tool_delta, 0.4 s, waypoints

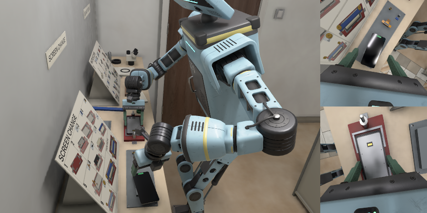R -97 718 1131, 4 94 -34, -99 0 -11, 72. L -14 627 694, -19 91 38, 89 0 46, 85. Base. Camera 1518, 3 48 88, 100 -6 0

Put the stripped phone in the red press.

R505501501500500500494 L500500500 B500500500
